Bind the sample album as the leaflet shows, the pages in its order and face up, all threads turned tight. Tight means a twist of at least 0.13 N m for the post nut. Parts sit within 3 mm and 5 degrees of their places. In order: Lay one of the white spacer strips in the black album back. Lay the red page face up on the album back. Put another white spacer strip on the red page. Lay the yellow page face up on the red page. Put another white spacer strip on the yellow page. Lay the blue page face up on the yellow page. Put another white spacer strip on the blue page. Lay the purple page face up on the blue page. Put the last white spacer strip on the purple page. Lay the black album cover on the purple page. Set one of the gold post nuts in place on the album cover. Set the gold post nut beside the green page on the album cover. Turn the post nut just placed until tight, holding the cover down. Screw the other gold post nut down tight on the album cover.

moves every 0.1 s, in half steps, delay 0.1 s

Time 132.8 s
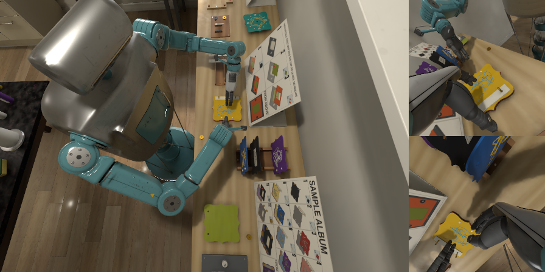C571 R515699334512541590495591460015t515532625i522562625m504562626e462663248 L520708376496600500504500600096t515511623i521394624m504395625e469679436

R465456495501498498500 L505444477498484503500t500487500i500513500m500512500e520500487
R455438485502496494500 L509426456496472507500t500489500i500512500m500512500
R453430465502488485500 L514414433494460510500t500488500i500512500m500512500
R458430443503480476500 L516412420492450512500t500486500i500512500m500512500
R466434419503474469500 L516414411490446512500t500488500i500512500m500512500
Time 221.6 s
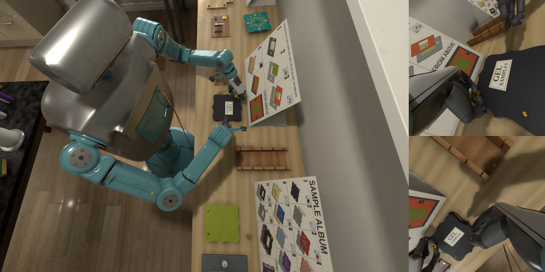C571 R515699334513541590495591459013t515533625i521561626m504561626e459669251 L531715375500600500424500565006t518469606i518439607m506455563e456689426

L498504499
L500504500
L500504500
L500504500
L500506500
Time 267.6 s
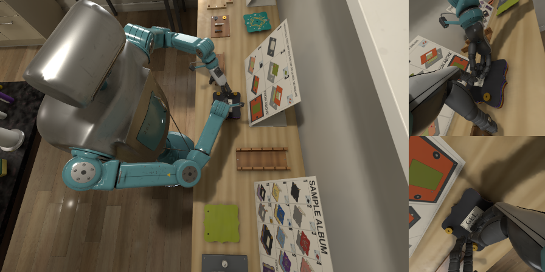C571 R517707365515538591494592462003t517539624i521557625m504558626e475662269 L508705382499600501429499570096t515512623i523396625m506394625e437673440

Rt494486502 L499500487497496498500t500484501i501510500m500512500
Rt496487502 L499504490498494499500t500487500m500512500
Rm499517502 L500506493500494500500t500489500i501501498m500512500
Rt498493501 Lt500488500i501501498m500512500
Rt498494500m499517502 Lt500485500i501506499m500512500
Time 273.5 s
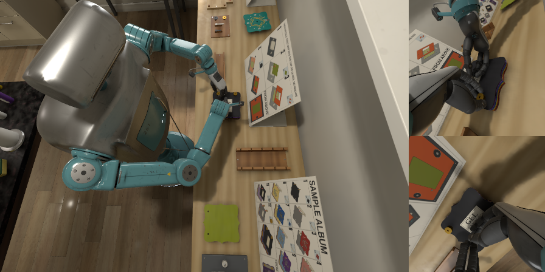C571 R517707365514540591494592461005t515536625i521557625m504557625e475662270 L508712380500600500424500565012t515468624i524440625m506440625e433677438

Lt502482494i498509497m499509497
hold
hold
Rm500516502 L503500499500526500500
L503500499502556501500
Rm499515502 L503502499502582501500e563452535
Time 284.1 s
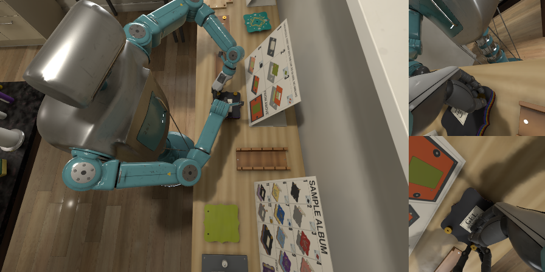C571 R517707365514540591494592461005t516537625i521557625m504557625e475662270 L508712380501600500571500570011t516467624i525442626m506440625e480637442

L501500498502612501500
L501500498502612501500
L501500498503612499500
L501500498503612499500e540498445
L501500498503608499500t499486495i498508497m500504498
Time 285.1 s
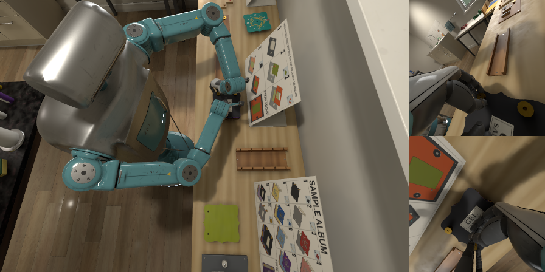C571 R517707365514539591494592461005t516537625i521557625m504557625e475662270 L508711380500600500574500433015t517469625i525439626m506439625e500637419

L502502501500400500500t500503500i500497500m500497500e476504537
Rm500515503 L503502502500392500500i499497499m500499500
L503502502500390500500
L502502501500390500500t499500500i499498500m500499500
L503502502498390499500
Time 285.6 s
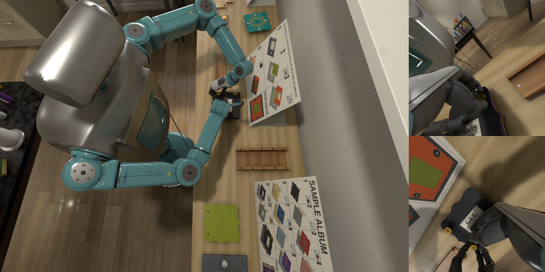C571 R517707365514539591494592461005t516537625i521557625m504557625e475662270 L508711380500600501598500519020t516472625i524436625m506437625e493638429

Rm499514502 L502502504498392499500m501499500
L501502503498392499500
L502502501498390499500i500501500
L502502501498392499500
L501502503498398499500
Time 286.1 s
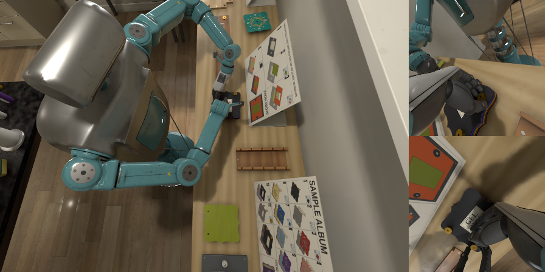C571 R517707365514540591494592461004t516537625i521557625m504556625e475662270 L508711380500600501536499593021t515472625i524435626m507436625e476636445

Rm499515503 L501502503498406499500
Rm499516503 L500502500498418499500
L500500500498430499500
L500500500498438499500
L500502500500440500500t500497500i500503500m500501501
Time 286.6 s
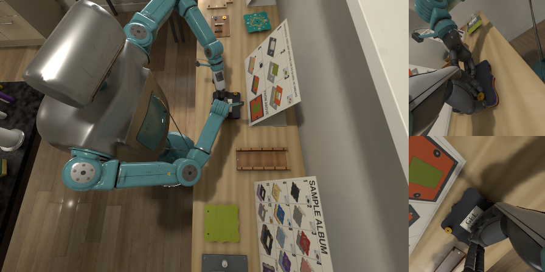C571 R517707365514539591494592461005t516537625i521557625m504556625e475662270 L508711380500600501461499592021t515472625i524436626m507436625e462631453

Rm500516503 L501502498500440500500t500494500i500506500m500504501
L503502499500440500500i500506500
L504500500498456499500t500499500i500507500m500506500
Lt500497499i500502499m500502499
Lt501490497i499504498m499505497
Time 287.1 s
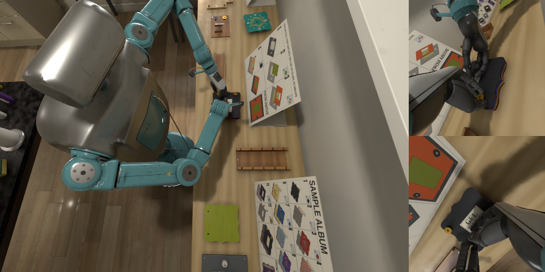C571 R517707365514539591494592461005t516537625i521557625m504556625e475662270 L508711380500600501425500566014t515470625i524442626m507439627e460631454

Lt502482494i498506497m499507496
Lt502478493i498508497m499509496
L504500500500508500500t502480493
Rm499517504 L502500501500530500500i498509497
L502502501500550500500
L504502500499560502500
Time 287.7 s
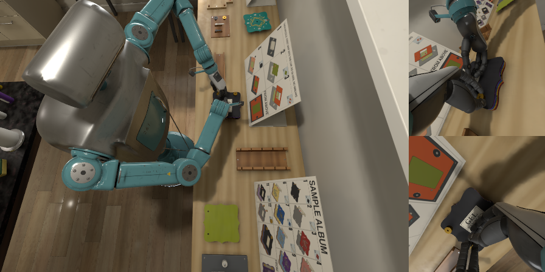C571 R517707365514540591494592461005t516537625i521557625m504557625e475662270 L508712380500600501431499572011t515467624i524442625m506440625e460631454

L504500500499560502500
Rm499515502 L504500500500560500500
L504502500500566500500
L504500500500580500500
Rm499515502 L504500498500590500500
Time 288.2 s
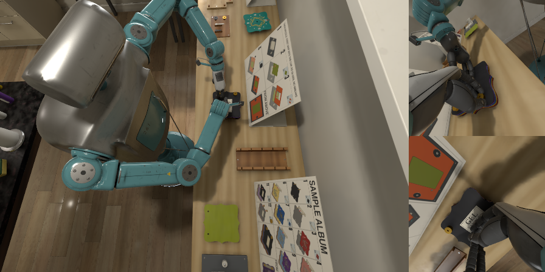C571 R517707365514540591494592461005t516537625i521557625m504558626e475662270 L508712380500600501479499598011t516467624i524441626m506440625e464632452

L504500498500600500500
Rm499515502 L504500498502608501500e574522450
Rm499515502 L504500498502610501500
L503500499502612501500t500481494
L501500498502612501500
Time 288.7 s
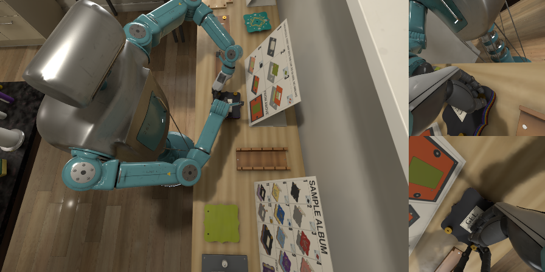C571 R517707365514540591494592461005t516537625i521557625m504556625e475662270 L508712380501600500564499577011t517467624i524441626m506441625e480638442

L501500498502612501500e562510433
L503500499502612501500
L503500499503612499500
Rm500517503 L501500498503610499500t499481493m500507497
L501500498503608499500t499486495i498508497m500505498e532496454
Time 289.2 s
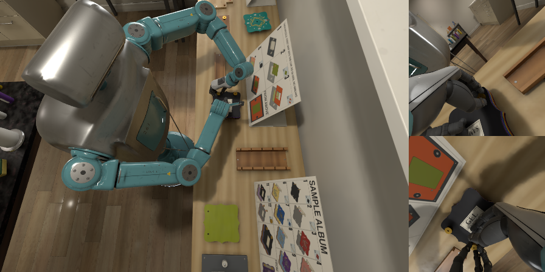C571 R517707365514540591494592461004t516537625i521557625m504556625e475661270 L508712380500600499599500487011t516467625i524441626m506441625e494641427

L503500499503594499500t500495498i499503499m500502499
Rm499517504 L503500499503568499500t500501500i500499500m500499500e521478475
L502500501503516499500t500501500i500499500m500499500
L502500501500462500500t499502500i500499500m500498500
L503502502500422500500t499502500i500498500m500498500e486502522
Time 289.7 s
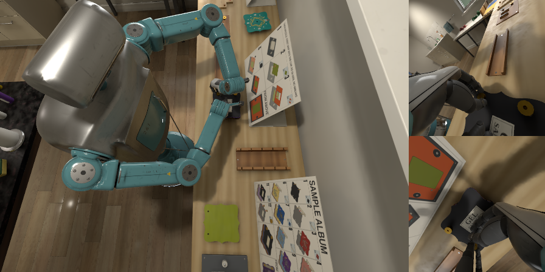C571 R517707365514540591494592461005t516537625i521557625m504557626e475662270 L508711380500600501571500430015t517469625i524439626m506439626e499638419

L503502502500400500500t500504500i500496500m500496500
L503502499500392500500t500503500i500496499m500498500
Rm500515502 L502502501500390500500t500502500
L503502502500390500500t499500500
L502502504498390499500t499499500i499500500m501500500
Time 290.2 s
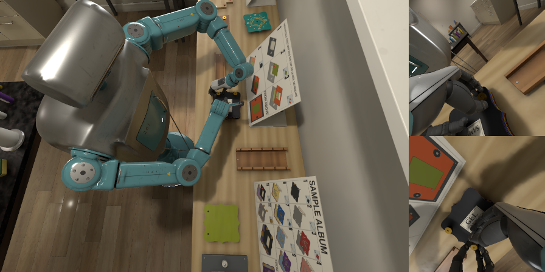C571 R517707365514539591494592461005t516537625i521557625m504558626e475661270 L508711380500600501600500509022t516473625i524435625m506436625e493639429

L501502503498392499500m501499500
L502502501500392500500
L502502501500390500500
L502502501499392497500
L501502503499398497500
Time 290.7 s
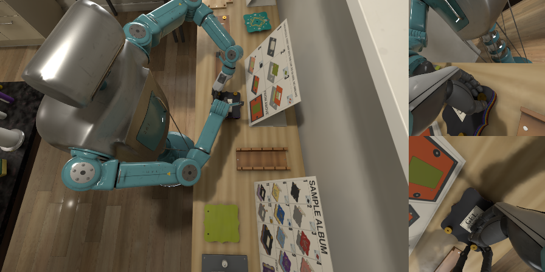C571 R517707366514540591494592461005t516537625i521557625m504557625e475661270 L508711380500600501545499589022t515472625i523435625m507435625e476637445

L501502503498406499500
Rm499515503 L502502501498418499500
L500500500498430499500
Rm499515502 L498500499498438499500
Rm499515502 L500502500498440499500t500497500i500501500m500503500
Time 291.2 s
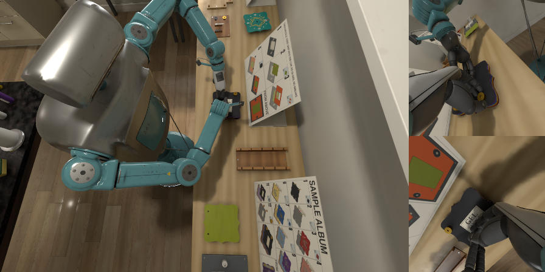C571 R517707365514540591494592461005t516537625i521557625m504557626e475661270 L508712380500600501466499594022t515472625i523435625m507435625e462631453

L501502498500440500500t500494500i500504500m500505500
L503500499500440500500m500505500
L504500500498458499500i500504500m500506500
Rm499516503 L504500500498480499500t500500499i500504500m500501499
L504502500i500504500
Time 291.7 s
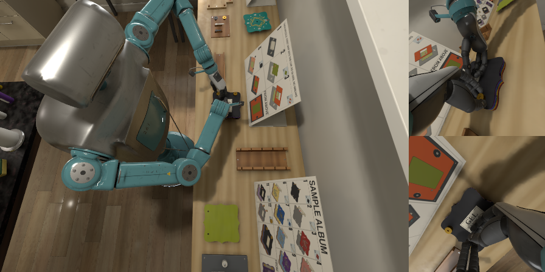C571 R517707365514540591494592461005t516537625i521557625m504556625e475661270 L508711380500600501426499567015t515469625i523439625m507438626e460631454

Li500505500
Lt501492498i500501499m499505499
L502502501500508500500t501485496i499503498m499507498
Rm499516503 L502502501500532500500t501487497i499502498
L502502501502552501500t501486497i499504499
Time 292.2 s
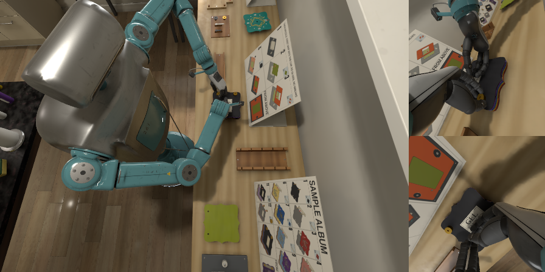C571 R517707365514540591494592461005t516537625i521557625m504557625e475661270 L508712380500600501425500567013t515469624i524441625m506440625e460631454

Rm499517503 L503502502499560502500t501485496i499505498m500507497
L504502500499560502500t500484495i499507498m500508497
L504502500500560500500t500483494i499508497m500509496
Rm500516503 L503502499500566500500t499481493m500510496
L503502499500578500500
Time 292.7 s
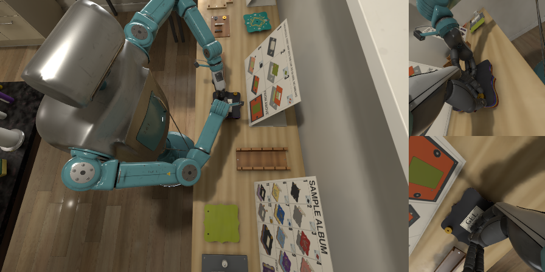C571 R517707366514540591494592461005t516537625i521557625m504557625e475661270 L508712380500600501467499594012t517467625i524441625m506440625e462632453

L503500499499590502500
L503500499499600502500
L503502499501608503500e572526451
L503502499502612501500
Rm499516503 L503500499502612501500
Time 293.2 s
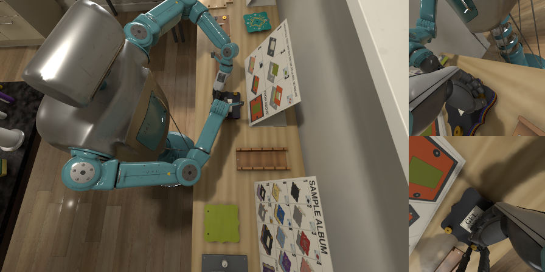C571 R517707366514540591494592461005t516537625i521557625m504557625e475661270 L508712380500600500547500588012t516467624i524441625m507440626e475638445

L503500499502612501500
L503500499502612501500e561512434
L501500498503610499500
L503500499503610499500
L503500499503612499500e538500448
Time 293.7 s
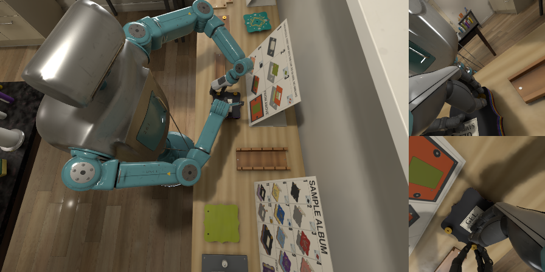C571 R517707366514540591494592461005t516537625i521557625m504557626e475661271 L508712380500600500600500508012t516467624i524441625m507440626e491642430

L503500499503610499500t498486495i499506498m499508496
L503500499503594499500t499495499i500502500m500503499e528480463
Rm499515502 L503500499503568499500t500501500i500499500m500499500
L503500499503516499500t500501500m500499500
L502502501500462500500t500502500i500498500m500499500
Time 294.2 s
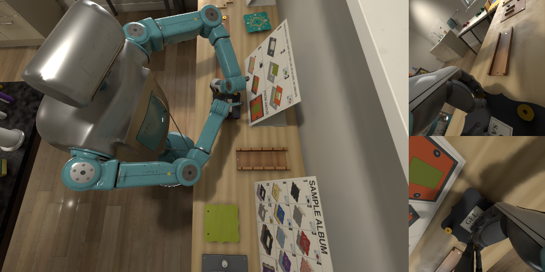C571 R517707365514540591494592461005t516537625i521557625m504557626e475661271 L508711380500600500571500429014t517468625i524440625m507439626e499639420

L503502502500422500500t500502500i500498500m500498500
Rm500516503 L503502502500400500500t500503500i500498500m500497500
L503502502501392498500
L502502501500390500500t500501500
L502502501498390499500t499500500e455492559
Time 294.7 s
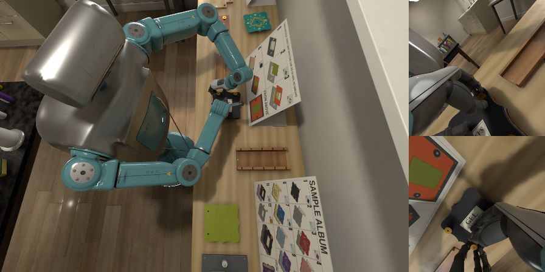C571 R517707366514540591494592461005t516537625i521557625m504557625e475661270 L508711380500600501599500489020t517472625i524437625m507435626e494641426

L503502502498390499500i499499500m500500499
L503502502498392499500
L502502501498392499500
L502500501498390499500
L501500503498392499500
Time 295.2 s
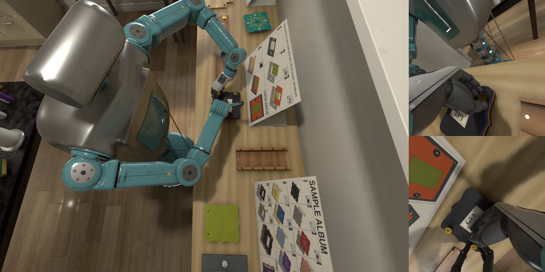C571 R517707366514540591494592461005t516537625i521557625m504557625e475661270 L508712380500600501563499578021t516472625i523436625m507435625e479639442

Rm499516503 L501502503498398499500
L500504500498406499500
L500502500498418499500m499500500
L500500500498430499500
L500502500498438499500
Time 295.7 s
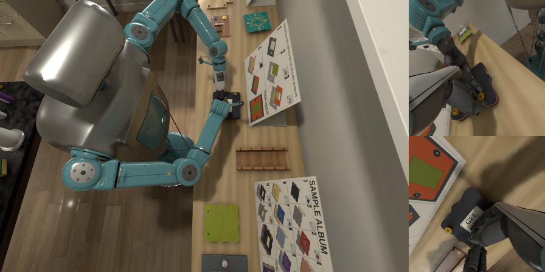C571 R517707366514539591494592461005t516537625i521557625m504557625e475661270 L508712380500600501478499597021t516472625i523436625m507435625e464632452

L501502498498442499500t499497500i500502500m500502500
L501502498500442500500t499494500i500505500m500504500
Rm499515502 L503500499500440500500m500504500
L503500499498456499500t500499499i500505500m500505500
L503500499498480499500t501497499i500501500m500501500
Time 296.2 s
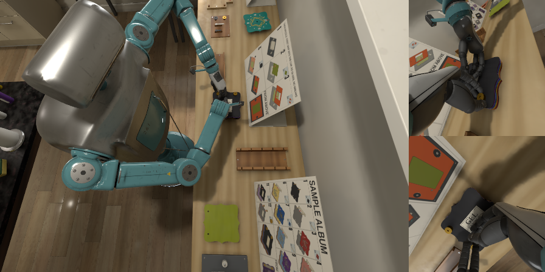C571 R517707366514540591494592461005t516537625i521557625m504557625e475661270 L508712380500600501430499572015t514469625i524439626m506438625e460631454

Lt502489497i500503499m500503498
Rm499516503 Lt502482495i499505498m500506497
Lt502479493i499508497m500508496
L504500500500508500500
L504502500500530500500m499509496
